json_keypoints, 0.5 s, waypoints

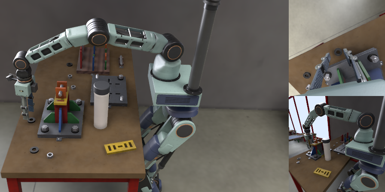R 683 92 805, 0 -1 -100, -18 -98 1, 54. Base. Camera 347 1422 1839, -13 -82 -56, -99 9 10
{"arm": {"points": [682.6, 93.5, 925.3, 689.4, 128.9, 804.9, 676.3, 55.9, 805.6]}, "base": [0.0, 0.0, 0.000]}

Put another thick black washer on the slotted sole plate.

{"arm": {"points": [683.4, 96.9, 914.6, 690.9, 133.0, 794.5, 677.9, 60.0, 794.7]}}
